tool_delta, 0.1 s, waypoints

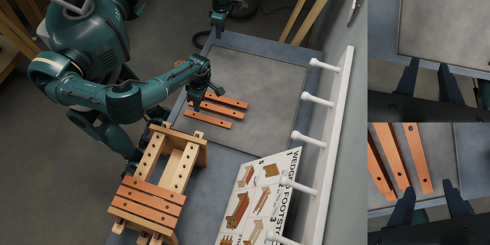R -4 909 625, -1 100 0, -38 0 -93, 42. L 92 866 948, 0 100 1, -39 1 -92, 30. Base. Camera 1863, -6 86 51, 100 7 0

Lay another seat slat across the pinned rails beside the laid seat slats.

R501483552500500500500 L500500500500500500500
